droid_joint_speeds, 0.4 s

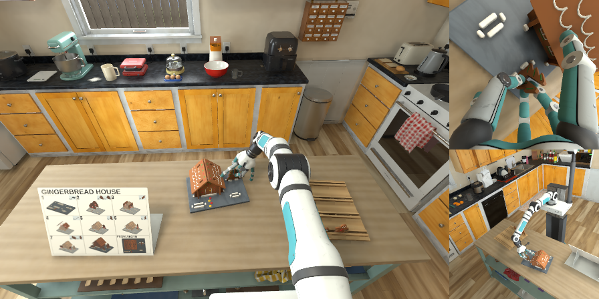R joints 1 79 45 31 62 -29, 772 98 926, -1 45 -89, 98 18 8, 6, tips 0 -11 146, 90 -29 145, 7 9 147, -6 9 147, -89 -29 145. Torso joints 843. Base. Camera 27 184 1795, 73 -2 -68, -3 -100 0

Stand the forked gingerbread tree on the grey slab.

[0.00, 0.00, 0.00, 0.00, 0.00, 0.00, 0.91, 0.000, -0.015, -0.001, 0.009, -0.002, -0.005, 0.009, 0.011, 0.000, -0.009, 0.011, 0.000, -0.010, -0.003, -0.005, 0.000, 0.000, 0.000, 0.000]
